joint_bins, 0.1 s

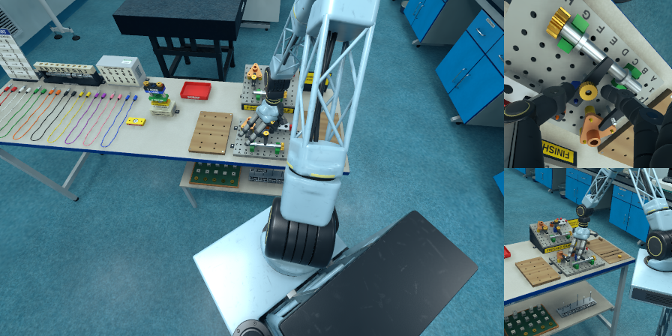R joints 45 37 15 119 -9 29 -111, 537 -276 86, 0 10 -100, 6 99 10, 35, tips 0 -30 176, 30 122 159, 0 28 178, -30 122 160. Torso joints 626. Camera -3 164 877, 44 -29 -85, -55 -83 0

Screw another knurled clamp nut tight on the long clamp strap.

128 128 128 128 128 128 128 47 128 130 128 128 128 128 128 126 128 128 128 128 128
